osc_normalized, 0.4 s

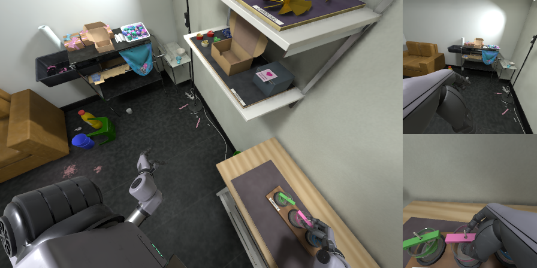R 489 -411 107, 20 58 -79, 84 -52 -16, 9, tips 15 29 124, 22 62 125, 5 45 63, -12 43 55, -28 40 51. L 229 364 217, 62 7 -78, 11 -99 -1, 96, tips 15 12 123, 26 -105 124, 5 -106 125, -16 -106 122, -40 -102 103. Base. Camera 209 41 903, 36 30 -89, 64 -77 0

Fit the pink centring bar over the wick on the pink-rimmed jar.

[0.000, 0.000, 0.019, 0.000, 0.000, 0.000, 0.81, 0.000, 0.011, 0.000, 0.001, -0.009, 0.000, 0.000, 0.000, 0.000, 0.000, 0.000, 0.000, 0.000, 0.000, 0.000, 0.000, 0.000, 0.000, 0.000, 0.000, 0.000, -1.00, 0.000, 0.000, 0.000, 0.000, 0.000, 0.000, 0.000, 0.000, 0.000, 0.000, 0.000, 0.000, 0.000, 0.000, 0.000, 0.000, 0.000, 0.000]
